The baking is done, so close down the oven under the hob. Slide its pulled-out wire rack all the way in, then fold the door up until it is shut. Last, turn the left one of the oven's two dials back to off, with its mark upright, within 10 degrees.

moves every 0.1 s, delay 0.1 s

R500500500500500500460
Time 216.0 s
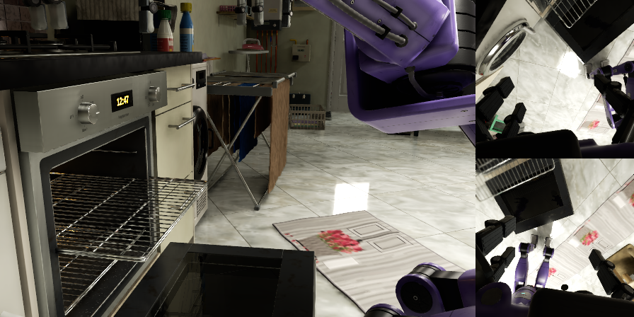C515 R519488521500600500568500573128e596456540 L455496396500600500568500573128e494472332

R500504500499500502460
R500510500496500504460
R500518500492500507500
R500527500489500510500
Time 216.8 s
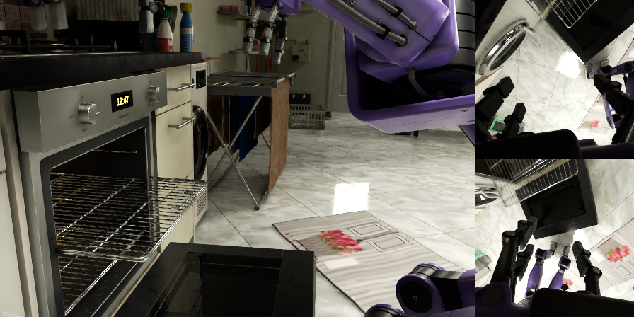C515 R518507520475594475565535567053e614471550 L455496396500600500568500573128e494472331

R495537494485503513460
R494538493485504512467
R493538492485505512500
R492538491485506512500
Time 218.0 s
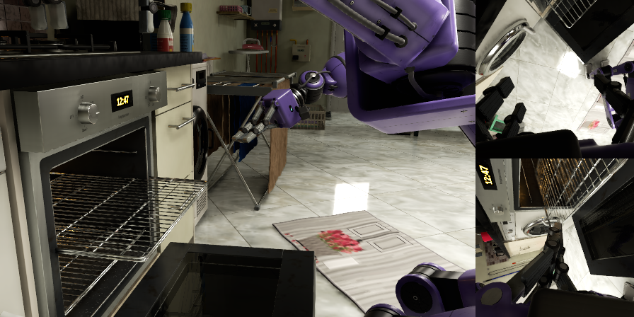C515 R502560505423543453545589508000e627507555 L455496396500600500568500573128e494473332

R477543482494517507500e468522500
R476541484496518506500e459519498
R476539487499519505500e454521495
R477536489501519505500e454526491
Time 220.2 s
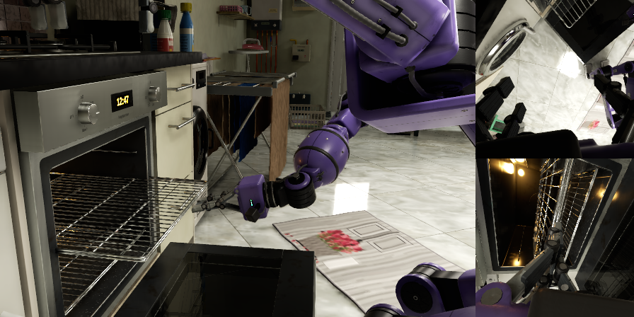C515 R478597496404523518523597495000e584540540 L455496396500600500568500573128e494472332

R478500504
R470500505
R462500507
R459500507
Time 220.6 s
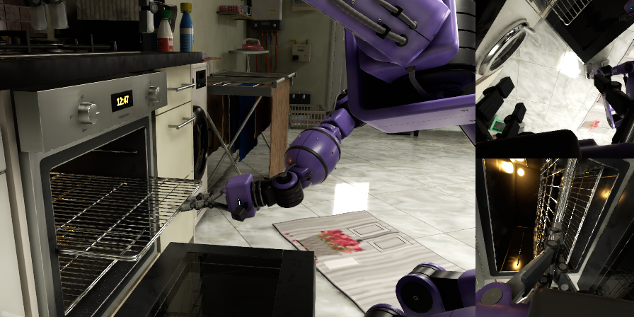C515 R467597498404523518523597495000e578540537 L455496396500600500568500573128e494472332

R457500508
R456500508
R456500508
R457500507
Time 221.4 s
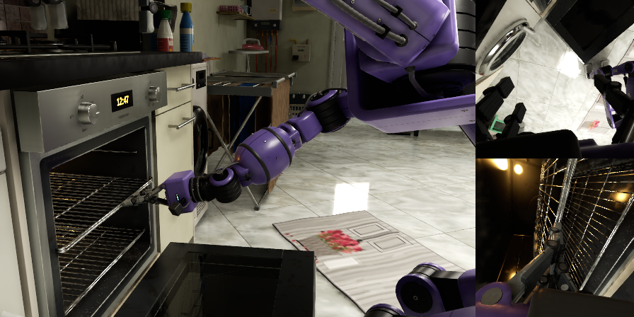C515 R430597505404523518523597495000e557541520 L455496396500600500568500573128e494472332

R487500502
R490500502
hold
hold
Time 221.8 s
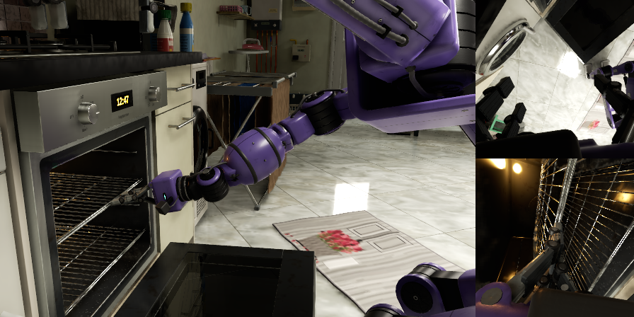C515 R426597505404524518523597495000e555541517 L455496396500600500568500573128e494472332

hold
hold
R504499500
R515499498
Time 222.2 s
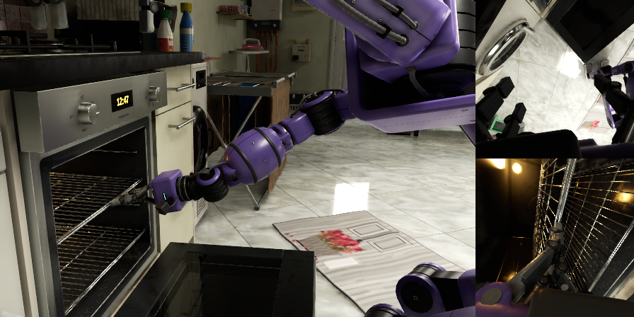C515 R426597505404523518523597495000e556541518 L455496396500600500568500573128e494472332

R532501494
R545501492e524495528
R551502492
R552504493500499500510
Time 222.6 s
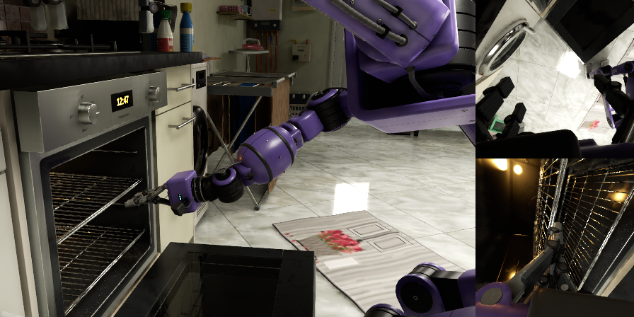C515 R441597503404524518523597495000e565539529 L455496396500600500568500573128e494472332

R552507494500499500506
R551510496501499501508
R551513497
R551515498500500501510
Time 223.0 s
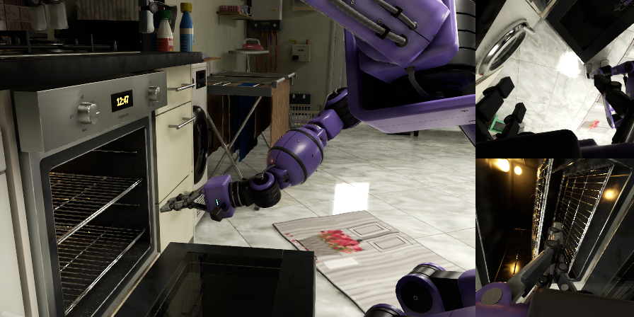C515 R464600500404523517523597496000e579542537 L455496396500600500568500573128e494472332

R550517499500499501500
R549519500500499501504
R549520501500499501500
R549520501500499501504e531508506
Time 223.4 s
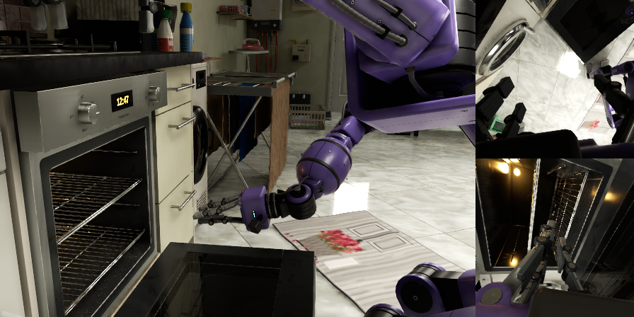C515 R485607500404523516522597496014e594546541 L455496396500600500568500573128e494472332

R549520501e530507505
R549520501500499501504e530508504
R549520501e530508503
R548519501500499501504e529507501
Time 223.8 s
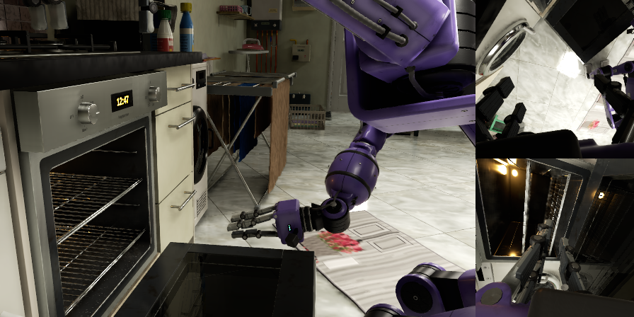C515 R507616500403522515521598497022e607549543 L455496396500600500568500573128e494473332

R548519501e529507499
R548520501500499501504e528507498
R548520501e526507498
R548520501500499501503e525507497
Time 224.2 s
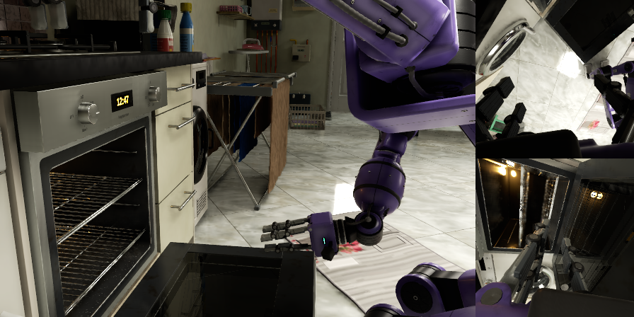C515 R528625500403520513520598497031e620552543 L455496396500600500568500573128e494472332

R548519501e524507496
R548519501500500501504e522507495
R548520502e521508493
R546522501500499501503e519510491
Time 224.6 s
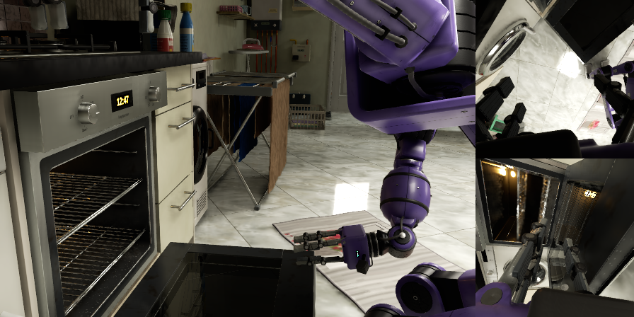C515 R550633501403519513519598497038e630555541 L455496396500600500568500573128e494472332

R541529501e515516488
R533536500e509523483
R522542500500501500500e503528478
R511545501500502500500e498532473
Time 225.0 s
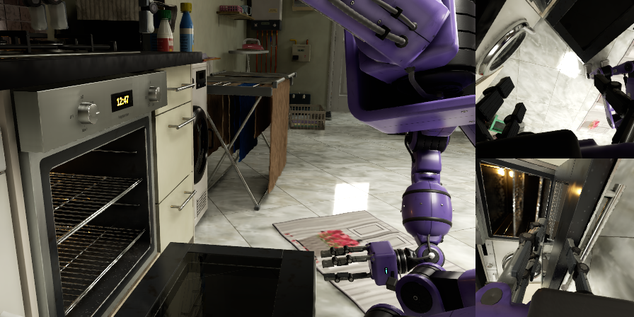C515 R566647501402518512518598497041e634564533 L455496396500600500568500573128e494472332

R503547501500503500500e494534470
R497546501501503499500e491532468
R488539502
R480529504500502499500
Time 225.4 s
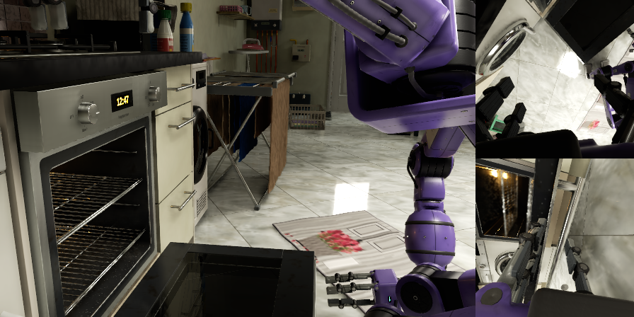C515 R567666501403517515517599497041e630578519 L455496396500600500568500573128e494472332

R475517505
R472507506
R472502506
R474501505500500499473
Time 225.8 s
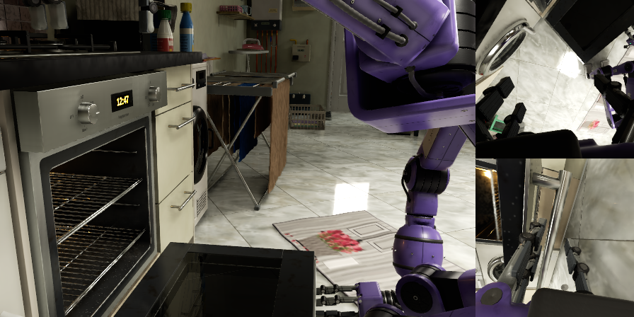C515 R555673504403517516517599497041e624581516 L455496396500600500568500573128e494472332

R476501505
R480501504
R490500501
hold
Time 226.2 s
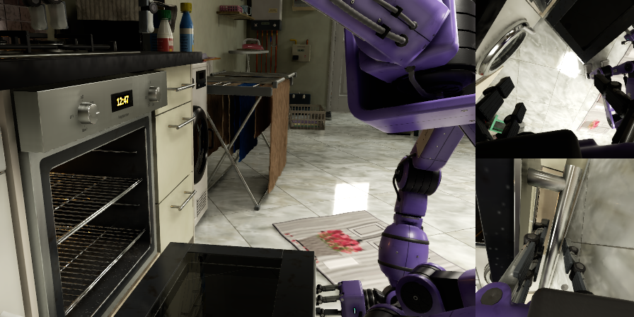C515 R546673505403517516517598497020e620581515 L455496396500600500568500573128e494472332

hold
hold
R499500500500500499491
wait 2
R499491500
R500480500e501484522
R499463500500500498500
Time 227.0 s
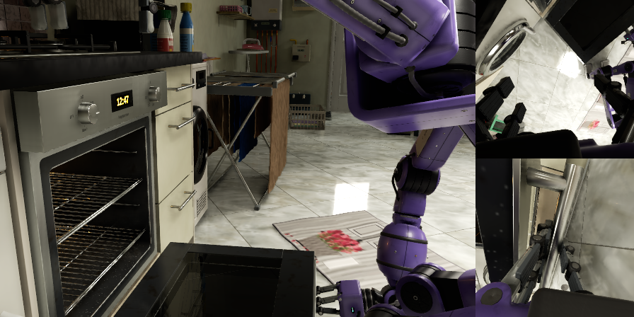C515 R547672505403519516519598496021e620578520 L455496396500600500568500573128e494472332

R498450501500500499500
R496444501500499501500
R493443502500499503500e506465530
R489442502500499503500e503465526
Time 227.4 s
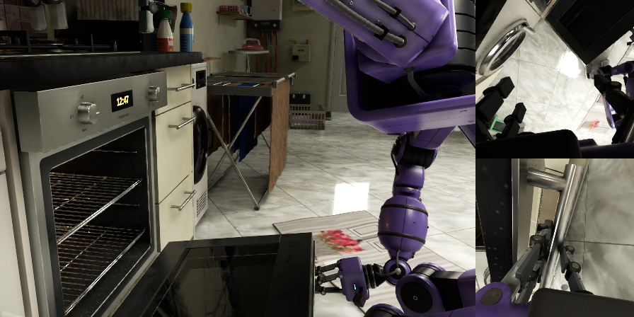C515 R547653505405527516527596495021e624562536 L455496396500600500568500573128e494473332

R486442503500499503500e504465523
R482443504501500503500e503466520
R479444504501500502500e501467517
R475444505500500502500e500467516
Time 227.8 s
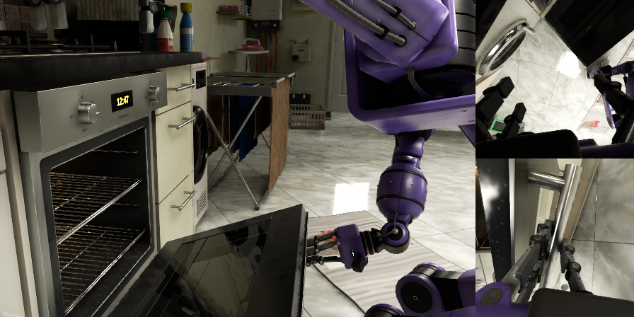C515 R543631506406531515531595494021e627545546 L455496396500600500568500573128e494472332

R472444505500499503500e498468514
R468446506501499503500e495470512
R465447506501500503500e492471510
R461448507501500504500e489473508
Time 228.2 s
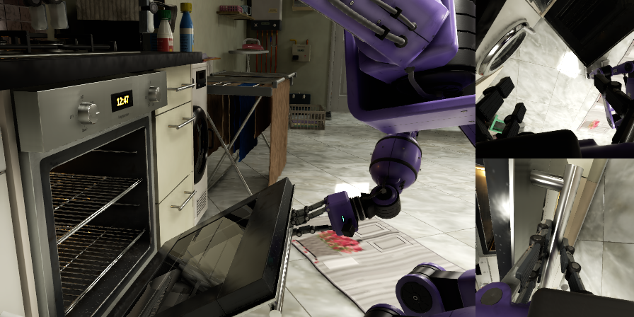C515 R535610507408536514536593493021e626530552 L455496396500600500568500573128e494473332

R458450508501499504500e487474507
R457453508500499503500e484474506
R456456508500499502500
R453458509501500503500
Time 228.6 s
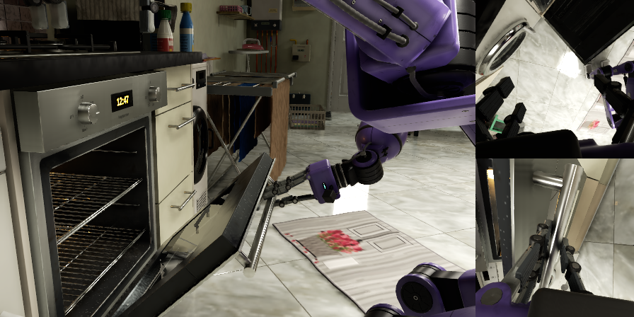C515 R521591510409539513539592493021e621517555 L455496396500600500568500573128e494472332

R452461509501500502500
R451464509500500501500
R451467509500500501500e470476499
R449469509500500501500e462469496
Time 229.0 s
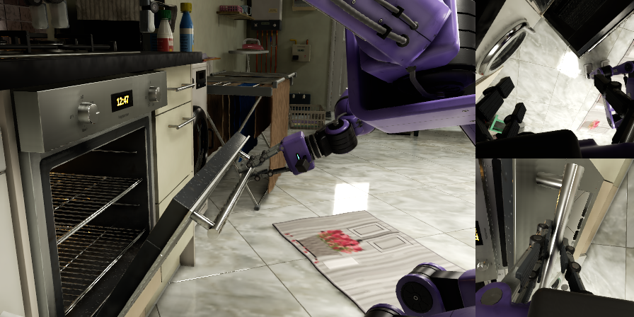C515 R504575513410542512541591492021e610505555 L455496396500600500568500573128e494472332

R448472509500500501500e457464492
R447475509500500501500e458468489
R448478509500500501500e460470486
R449481509500500500500
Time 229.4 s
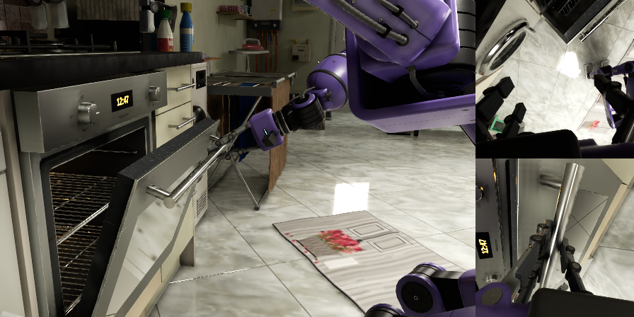C515 R484564517412546512545589492021e593488550 L455496396500600500568500573128e494472332

R451484509500500500500
R458488507500500501500
R466492506500500502500e477492488
R472494505501500502500e479493488
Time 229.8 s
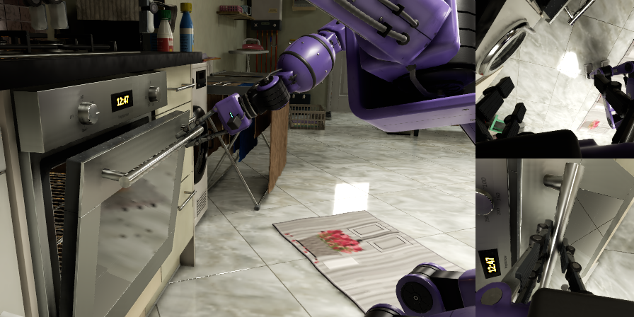C515 R465557520413549511548587491021e580480544 L455496396500600500568500573128e494472332

R477496504501500501500e482494489
R482497503e488499493
R486498502500500501534e491504496
R488498502e494506498
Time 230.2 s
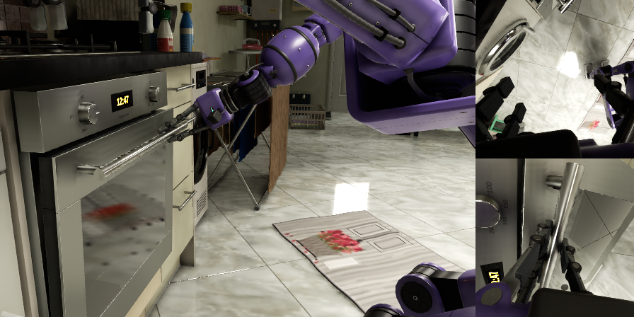C515 R455555522414550511549587491021e573476539 L455496396500600500568500573128e494473332

R491498501e496505499
R495499500
hold
hold
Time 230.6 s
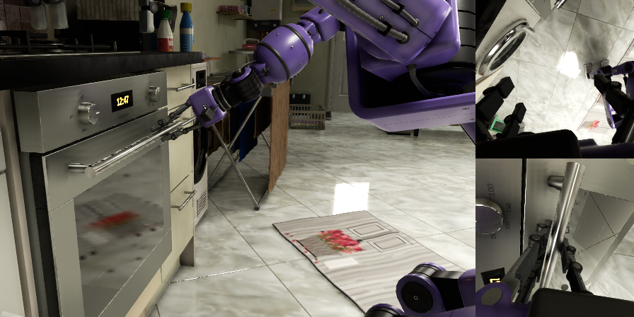C515 R452554522414550511549587491036e571476538 L455496396500600500568500573128e494472331

hold
hold
hold
hold
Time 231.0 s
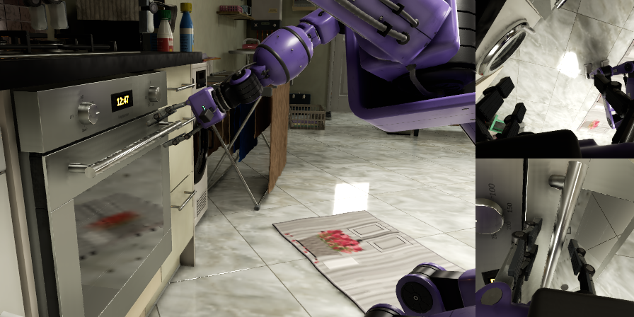C515 R452555523413549511548587491056e571477538 L455496396500600500568500573128e494472331

hold
R508496500
R516491498
R524484493498500501500
R528481486496501502500
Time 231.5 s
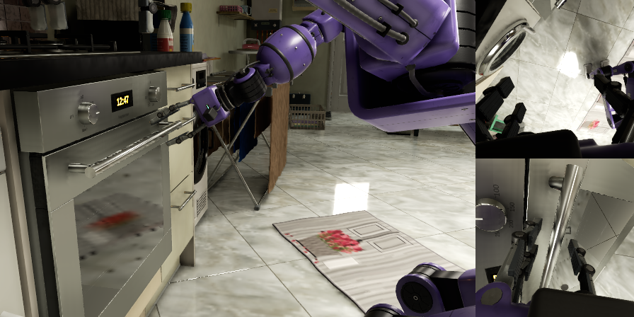C515 R457552522413548511548587491056e577474540 L455496396500600500568500573128e494472331

R518483476491503505500
R505488467486504507500
R496492464485505508500
R493492464485505508500
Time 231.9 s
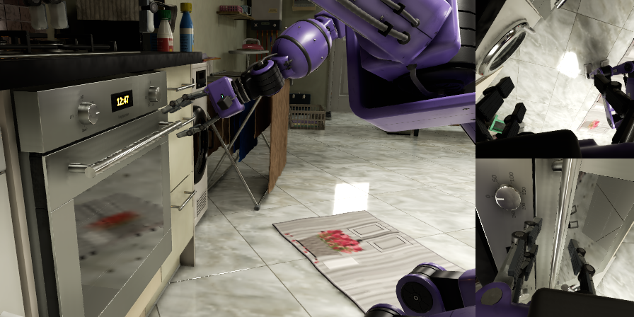C515 R463545510410543508539588475056e580478543 L455496396500600500568500573128e494472331

R492493464484505508500
R492493463484504509500
R493494464484504509500
R493493464485505509500
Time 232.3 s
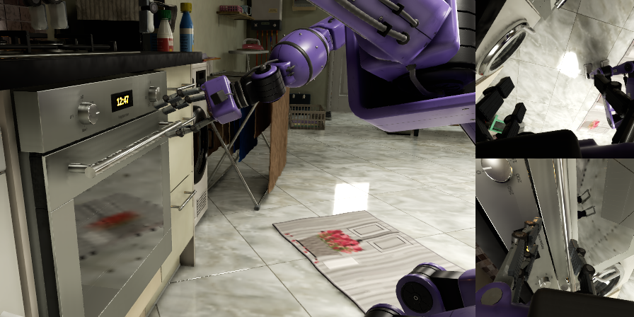C515 R459542494406533506526584452056e573488542 L455496396500600500568500573128e494472331

R493493464485505509500
R493493464485505508500
R493493464485505508500
R492493464485504509500
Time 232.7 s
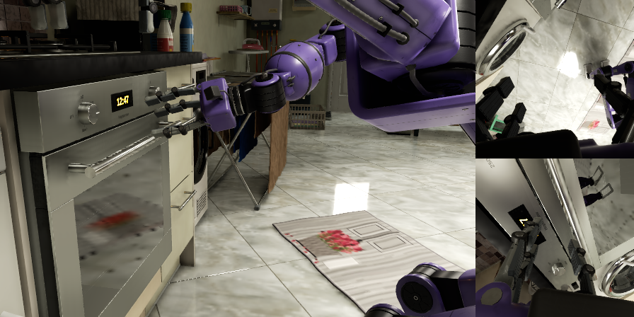C515 R456539479403522508511572432056e563500536 L455496396500600500568500573128e494472331

R492494464484504509500
R493493464484505509500
R493493464485505509500e475526473
R493493464485505509500
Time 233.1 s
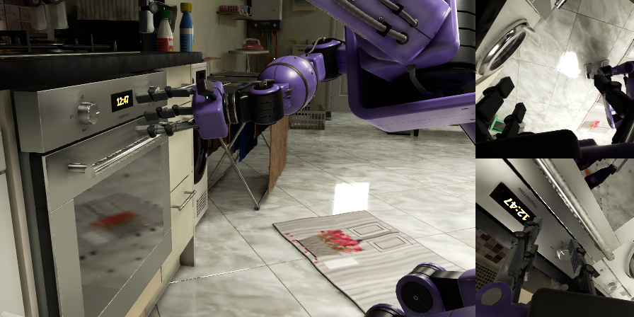C515 R453536463401511511497555416056e553512526 L455496396500600500568500573128e494472331

R491493465485505508500
R488493467486505508500
R480495475488504507500
R472497485492502505500
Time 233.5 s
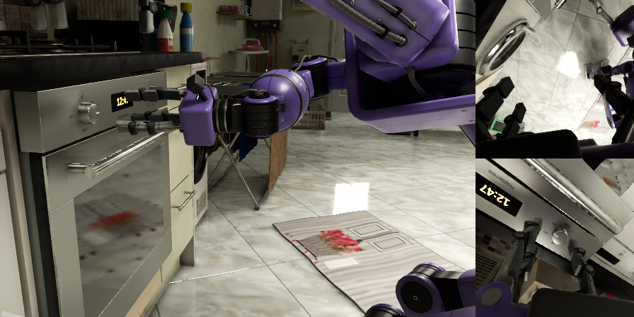C515 R448533448401502517485534407056e544523512 L455496396500600500568500573128e494472332

R468498496496501503500
R471499502499500501469
R477499504
R485500504
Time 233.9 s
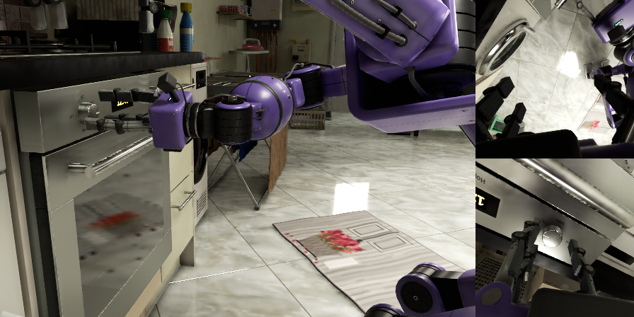C515 R435532447402500519482528406056e540524505 L455496396500600500568500573128e494472332

R493500502
R498500501
hold
hold
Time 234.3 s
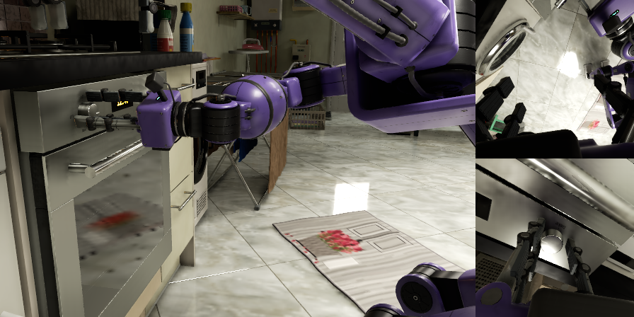C515 R432532447402500518482528406031e540523505 L455496396500600500568500573128e494472332

hold
hold
R500501500508500498492
R500501500518500496500
R500501500532500494500e493469499
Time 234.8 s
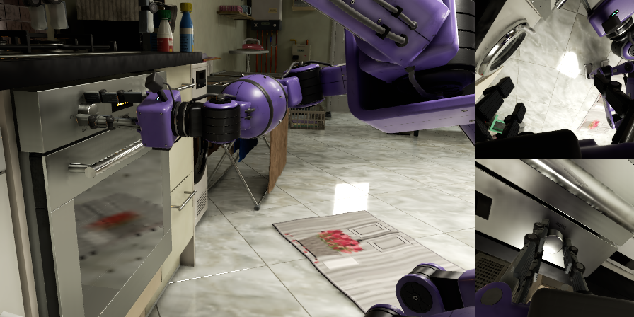C515 R432533447402500518483536408031e539520505 L455496396500600500568500573128e494472332

R500502501544500492500
R500501501549500491500
R500501501549500491500
R500501501550500491500
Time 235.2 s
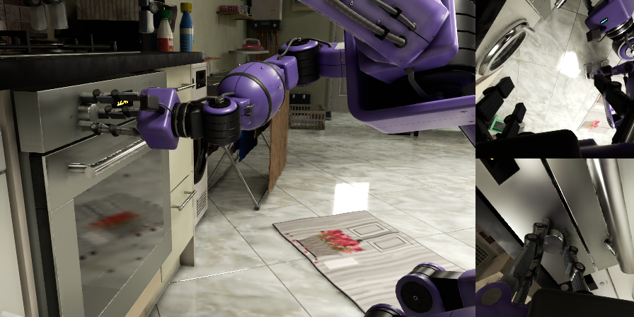C515 R432533448402500518490586449031e536502502 L455496396500600500568500573128e494473332

R500501501549500491500
R500500501544500492500e495463479
R500500501537500493524
R500500500525500495500
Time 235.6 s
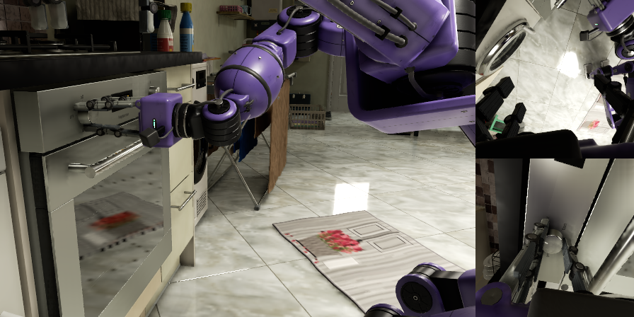C515 R432533449402500518503599516031e534487494 L455496396500600500568500573128e494472332

R500500500513500497500
R500500500505500499500
hold
R500500500500500500500
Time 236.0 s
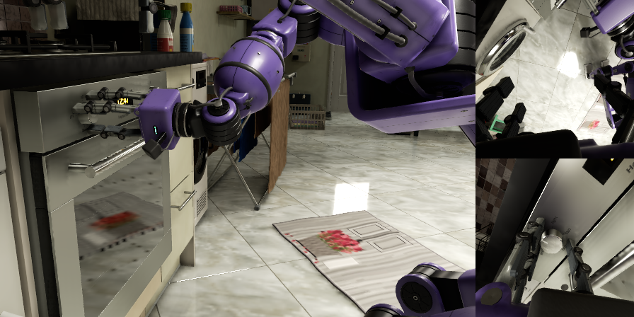C515 R432533449402500518506594534056e534484493 L455496396500600500568500573128e494472332

hold
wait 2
R508500498500500500529
R519500496
R533499494
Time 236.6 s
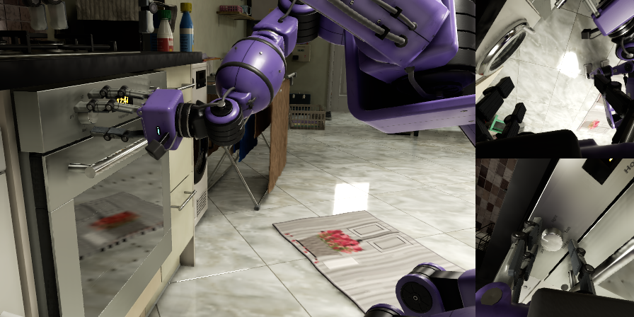C515 R436533448402500518506594534056e534483493 L455496396500600500568500573128e494472332

R541499493
R536500494
R524500496
R511500498
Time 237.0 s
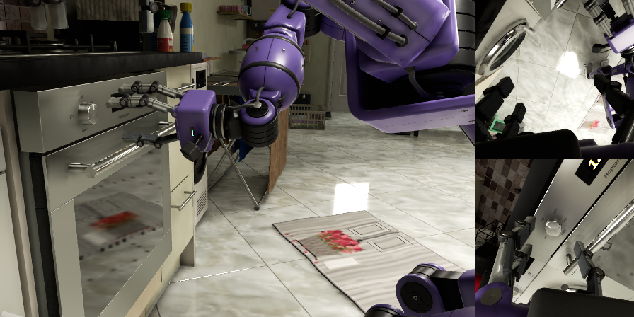C515 R451533445402500518506594534085e536480496 L455496396500600500568500573128e494472332

hold
R500500500
hold
hold
